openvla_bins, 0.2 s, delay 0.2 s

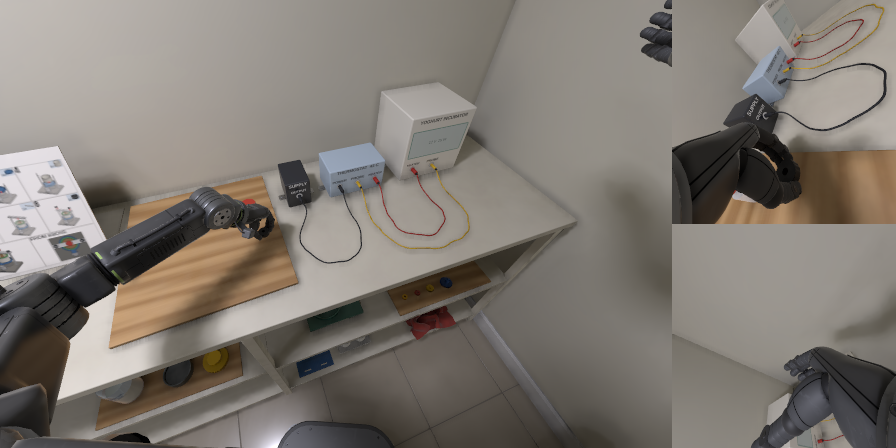R 335 -246 280, -24 -73 64, 92 4 40, 81, tips 13 -10 103, 18 89 104, 3 90 105, -11 90 102, -24 88 86. L -199 22 727, 0 65 76, -48 66 -58, 22, tips 13 -22 104, 20 -56 105, 5 -57 105, -8 -34 51, -18 -33 46. Base. Camera 1493, 0 -66 -75

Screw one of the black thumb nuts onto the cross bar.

128 128 128 128 128 128 255 128 128 128 128 128 128 128 128 128 128 128 128 128 128 128 119 108 97 127 122 122 24 128 128 128 128 128 128 128 128 128 128 128 128 128 127 127 128 128 128
